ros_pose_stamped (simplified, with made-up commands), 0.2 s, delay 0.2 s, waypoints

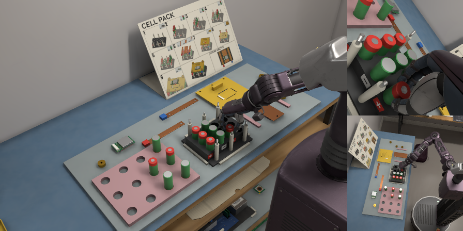R 453 -216 940, 3 1 -100, 92 39 3, 21, tips 11 22 105, 20 57 105, 5 56 106, -9 36 47, -18 35 43. Base. Camera -83 443 1708, 59 -48 -65, -66 -75 -4
pose: {position: {x: 0.4530, y: -0.2161, z: 0.9402}, orientation: {x: 0.552, y: 0.834, z: 0.013, w: 0.010}}
gripper: {position: 0.0213}
thumb: {thumb_x: 0.0115, thumb_y: 0.0225, thumb_z: 0.1045}
index: {index_x: 0.0199, index_y: 0.0569, index_z: 0.1052}
middle: {middle_x: 0.0045, middle_y: 0.0559, middle_z: 0.1057}
ring: {ring_x: -0.0087, ring_y: 0.0361, ring_z: 0.0471}
little: {little_x: -0.0181, little_y: 0.0347, little_z: 0.0427}
base: {forward: 0.0000, left: 0.0000, turn_left: 0.000}

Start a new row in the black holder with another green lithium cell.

pose: {position: {x: 0.4528, y: -0.2162, z: 0.9392}, orientation: {x: 0.551, y: 0.834, z: 0.012, w: 0.009}}
gripper: {position: 0.0342}
thumb: {thumb_x: 0.0124, thumb_y: 0.0160, thumb_z: 0.1045}
index: {index_x: 0.0199, index_y: 0.0624, index_z: 0.1051}
middle: {middle_x: 0.0046, middle_y: 0.0634, middle_z: 0.1057}
ring: {ring_x: -0.0087, ring_y: 0.0356, ring_z: 0.0502}
little: {little_x: -0.0181, little_y: 0.0337, little_z: 0.0467}
base: {forward: -0.0001, left: 0.0000, turn_left: 0.000}
